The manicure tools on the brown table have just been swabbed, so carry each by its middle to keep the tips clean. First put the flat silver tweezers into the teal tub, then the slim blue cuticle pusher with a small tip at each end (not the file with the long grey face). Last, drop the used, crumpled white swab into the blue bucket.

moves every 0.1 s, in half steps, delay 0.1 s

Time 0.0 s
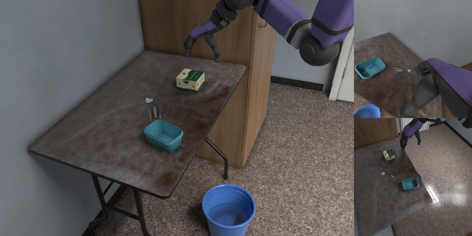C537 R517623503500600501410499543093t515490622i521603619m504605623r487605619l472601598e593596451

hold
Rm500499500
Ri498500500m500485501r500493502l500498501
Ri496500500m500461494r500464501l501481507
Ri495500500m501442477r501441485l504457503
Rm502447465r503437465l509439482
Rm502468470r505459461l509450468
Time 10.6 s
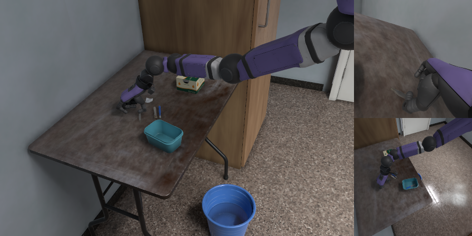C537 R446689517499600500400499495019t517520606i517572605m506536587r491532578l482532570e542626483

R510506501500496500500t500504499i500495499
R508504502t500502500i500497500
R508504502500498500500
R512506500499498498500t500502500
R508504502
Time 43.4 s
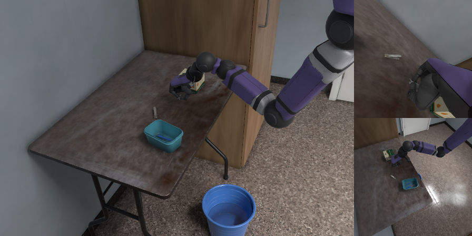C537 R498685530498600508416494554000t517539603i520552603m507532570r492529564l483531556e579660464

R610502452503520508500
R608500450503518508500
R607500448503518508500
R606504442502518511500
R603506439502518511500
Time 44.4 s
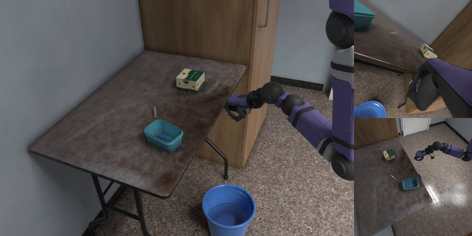C537 R547694503482598512441480578000t517539603i520552603m507532570r492529564l483531556e614663409

R522614486490510507500
R512618490488508503500
R507618493487508499500
R503618493486506497500
R501618494485506495500
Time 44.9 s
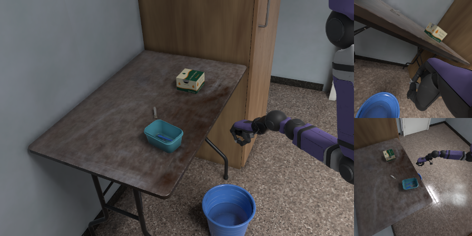C537 R552723499480598504448486584000t517539603i520552603m507532570r492529564l483531556e616661402

R500618493487506494500
R500618493487506492500
R502618492485504488500
R500618493484504487500
R498616494485504484500
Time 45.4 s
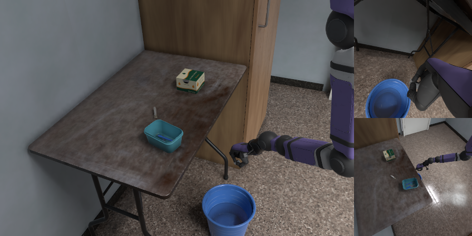C537 R552753497486599492452500588000t517539603i520552603m507532570r492529564l483531556e614665413

R499614491485504481500
R499610491486504478500
R497598492486504476500
R497582492486504476500
R498556494491502479500
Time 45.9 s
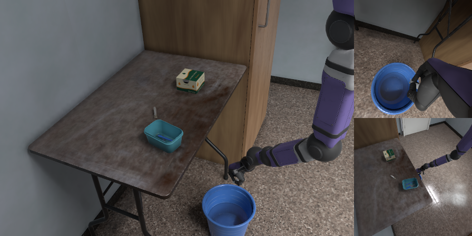C537 R552780495503598480457519588000t517539603i520552603m507532570r492529564l483531556e605668432

R502534496496502486500
R502518496497500492500
hold
R498502501499500498500
hold
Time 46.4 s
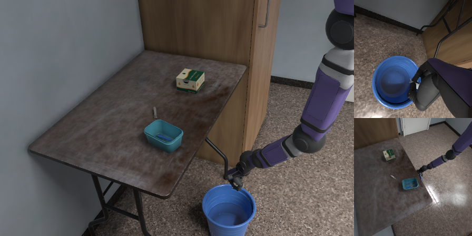C537 R552786494511597477459526588000t517539603i520552603m507532570r492529564l483531556e597667441

R502500499
hold
hold
R500498500t501505499i501495497m500500501r499500500l500500502
R500496500t499493506i499508505m500500503r499500504l501499505
R500494500t497478510i496524510m499502509r499501510l500501510
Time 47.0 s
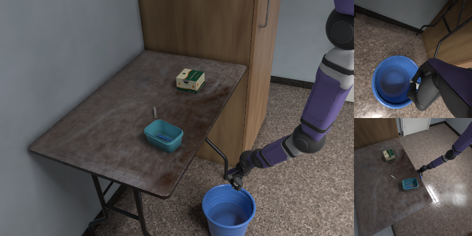C537 R552786494511597476459526588000t517539604i520553603m507532570r492529565l483531557e597667441

R502494499t497472510i496531510m499502510r500501508l500500508
R500492500t497477506i496525506m499502509l499501506
R498492501t500488501m500503508r500501503
R500494500m500502507r500501503l500501502
R500492500l500501502
